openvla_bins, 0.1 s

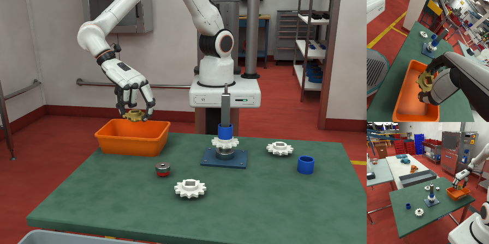R -169 -30 1228, 2 94 35, 89 14 -44, 72, tips 22 20 177, 33 113 178, 9 114 178, -15 61 80, -31 60 72. Base. Camera 517, -2 -94 -35

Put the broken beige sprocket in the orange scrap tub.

128 143 133 128 127 128 108 128 128 128 128 128 128 128 128 128 128 128 128 128 128 128 128 128 128
